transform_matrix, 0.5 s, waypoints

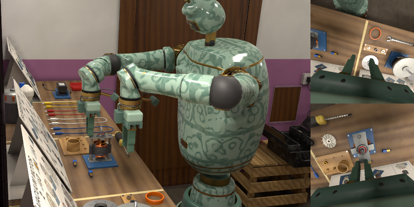R 524 -15 118, 0 1 -100, 0 100 1, 12. L 462 247 170, 0 1 -100, 0 100 1, 41. Base. Camera 830 1398 682, -35 -89 -30, -94 34 7
right matrix: -1.000 0.004 0.002 0.524 0.004 1.000 0.006 -0.015 -0.002 0.006 -1.000 0.118; gripper: 0.012
left matrix: -1.000 -0.001 -0.001 0.462 -0.001 1.000 0.007 0.247 0.001 0.007 -1.000 0.170; gripper: 0.041
base: 0.000 0.000 0.000

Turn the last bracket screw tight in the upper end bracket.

right matrix: -1.000 0.008 0.005 0.513 0.008 1.000 0.002 -0.004 -0.005 0.002 -1.000 0.117
left matrix: -1.000 -0.001 -0.002 0.462 -0.001 1.000 0.008 0.247 0.002 0.008 -1.000 0.170
base: 0.000 -0.001 -0.002
